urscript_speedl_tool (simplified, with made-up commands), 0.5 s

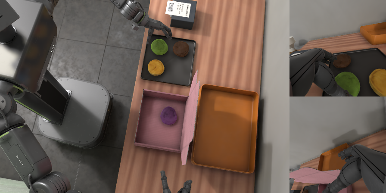R 102 936 -7, 17 32 93, 87 39 -30, 81, tips 13 -10 103, 18 89 104, 3 90 105, -11 90 102, -24 88 86. L 71 1209 613, 21 85 -49, -97 13 -18, 81, tips 13 13 102, 17 -90 104, 3 -93 103, -11 -93 100, -23 -90 84. Base. Camera 1284, 0 96 27, 100 0 0

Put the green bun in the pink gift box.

right: speedl(in_tool([0.000, 0.000, 0.000, 0.00, 0.00, 0.00]), a=5)
right: rq_move(0)
right: set_thumb([0.000, 0.000, 0.000])
right: set_index([0.000, 0.000, 0.000])
right: set_middle([0.000, 0.000, 0.000])
right: set_ring([0.000, 0.000, 0.000])
right: set_little([0.000, 0.000, 0.000])
left: speedl(in_tool([-0.023, 0.007, 0.081, 0.00, 0.00, 0.00]), a=5)
left: rq_move(0)
left: set_thumb([0.002, 0.001, 0.001])
left: set_index([0.000, 0.000, 0.000])
left: set_middle([0.000, 0.000, 0.000])
left: set_ring([0.000, 0.000, 0.000])
left: set_little([0.000, -0.003, -0.002])
set_base([0.000, 0.000, 0.000])
